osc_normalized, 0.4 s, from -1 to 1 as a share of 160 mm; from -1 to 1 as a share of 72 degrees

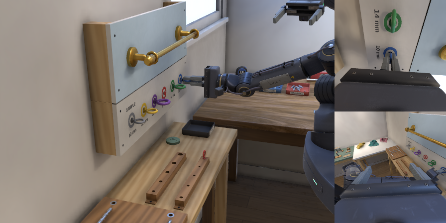R 222 -210 458, 53 77 -35, 82 -58 -2, 110. L 573 -297 230, 96 -27 0, 0 -2 100, 5. Camera 519 1079 638, 9 -93 -36, -100 -9 -3

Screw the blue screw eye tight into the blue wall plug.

[0.000, 0.000, 0.000, 0.000, 0.000, 0.000, -1.00, 0.002, -0.002, -0.001, 0.615, -0.177, -0.001, 0.27]
